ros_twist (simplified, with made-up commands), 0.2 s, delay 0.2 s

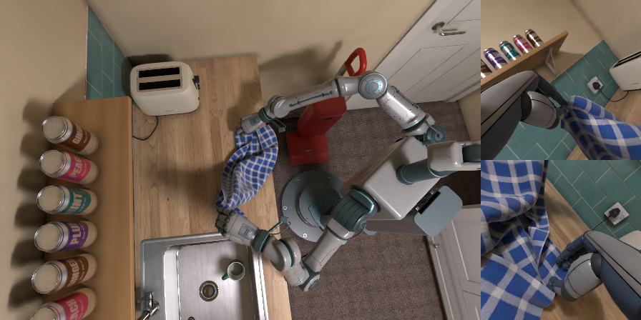R 579 225 190, 12 18 -98, 31 93 21, 25, tips 15 29 121, 21 69 123, 4 69 123, -12 68 120, -27 70 108. L 364 529 500, 61 21 -77, -72 -25 -64, 0, tips 18 -51 120, 20 -63 122, 3 -47 122, -13 -52 119, -27 -54 107. Camera 313 505 1358, 16 -15 -98, -68 -74 0

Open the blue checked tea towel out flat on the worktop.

right_twist: {linear: {x: 0.002, y: 0.004, z: -0.008}, angular: {x: -0.44, y: 0.30, z: -0.04}}
right_gripper: {position: 0.032}
right_thumb: {thumb_x: 0.000, thumb_y: 0.000, thumb_z: 0.000}
right_index: {index_x: 0.000, index_y: 0.000, index_z: 0.000}
right_middle: {middle_x: 0.000, middle_y: 0.000, middle_z: 0.000}
right_ring: {ring_x: 0.000, ring_y: 0.000, ring_z: 0.000}
right_little: {little_x: 0.000, little_y: 0.000, little_z: 0.000}
left_twist: {linear: {x: 0.000, y: 0.000, z: 0.000}, angular: {x: 0.00, y: 0.00, z: 0.00}}
left_gripper: {position: 0.000}
left_thumb: {thumb_x: 0.000, thumb_y: 0.000, thumb_z: 0.000}
left_index: {index_x: 0.000, index_y: 0.000, index_z: 0.000}
left_middle: {middle_x: 0.000, middle_y: 0.000, middle_z: 0.000}
left_ring: {ring_x: 0.000, ring_y: 0.000, ring_z: 0.000}
left_little: {little_x: 0.000, little_y: 0.000, little_z: 0.000}
